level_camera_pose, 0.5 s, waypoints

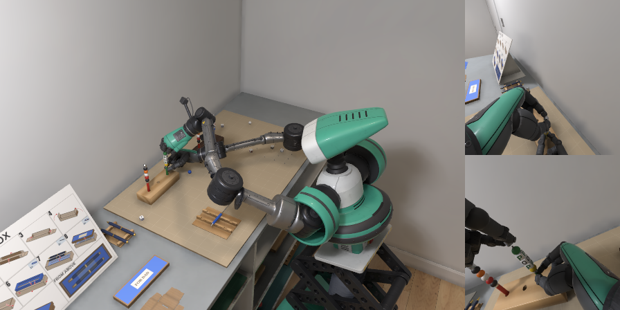R -257 1017 1320, -71 38 -60, -65 -1 76, 0, tips 16 37 124, 16 54 125, 7 44 65, -10 41 57, -21 40 52. L -257 910 1308, -41 81 41, 71 0 71, 1, tips 15 -35 124, 16 -56 126, 6 -45 63, -10 -43 56, -22 -42 51. Base. Camera 1092, 0 58 81, 100 -1 0
R436754580429538440435499576000t500500500i500500500m500500500r500500500l500500500 L436727577459581541571500571001t500500500i500500500m500500500r500500500l500500500 B500500500

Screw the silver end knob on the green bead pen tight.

R436754580429538440435500576000t503523490i505479490m500501498r500503499l500501499 L435729577459581541571500571000t500490497i502511496m500500501l501501501
